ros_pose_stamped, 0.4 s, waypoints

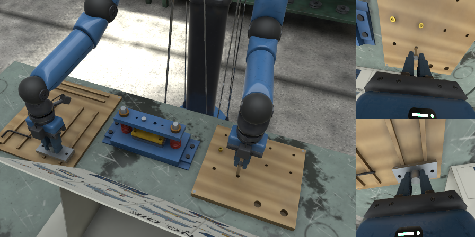R 626 -365 34, 10 -1 -99, 13 99 0, 25. L 579 210 77, 0 0 -100, 14 99 0, 14. Base. Camera 1111 138 842, -64 -14 -75, -22 98 1
right_pose: {position: {x: 0.6262, y: -0.3653, z: 0.0342}, orientation: {x: 0.065, y: 0.997, z: -0.003, w: 0.051}}
right_gripper: {position: 0.0245}
left_pose: {position: {x: 0.5790, y: 0.2100, z: 0.0774}, orientation: {x: 0.069, y: 0.998, z: 0.000, w: 0.001}}
left_gripper: {position: 0.0143}
base: {forward: 0.0000, left: 0.0000, turn_left: 0.000}

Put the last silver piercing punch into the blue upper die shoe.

right_pose: {position: {x: 0.6261, y: -0.3655, z: 0.0341}, orientation: {x: 0.065, y: 0.997, z: -0.003, w: 0.051}}
right_gripper: {position: 0.0009}
left_pose: {position: {x: 0.5472, y: 0.0916, z: 0.1650}, orientation: {x: 0.071, y: 0.997, z: -0.001, w: 0.004}}
left_gripper: {position: 0.0005}
base: {forward: 0.0001, left: 0.0000, turn_left: 0.000}
